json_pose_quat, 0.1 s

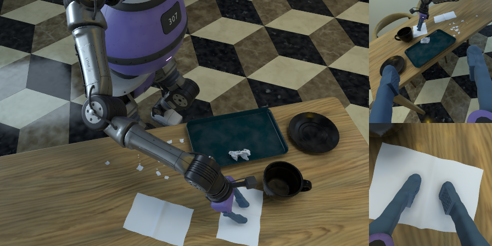R 685 -437 19, 53 18 -83, 33 -95 0, 30. L 409 119 302, 26 -90 -35, -96 -28 -1, 100. Camera 734 -800 892, -32 49 -81, 84 54 0
{"right": {"position": [0.685, -0.437, 0.019], "rotation": [0.048, -0.942, -0.158, -0.291], "gripper": 0.030}, "left": {"position": [0.409, 0.119, 0.302], "rotation": [0.337, 0.655, -0.497, 0.457], "gripper": 0.100}}

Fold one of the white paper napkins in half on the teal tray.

{"right": {"position": [0.684, -0.438, 0.015], "rotation": [0.049, -0.943, -0.158, -0.289], "gripper": 0.020}, "left": {"position": [0.410, 0.118, 0.302]}}
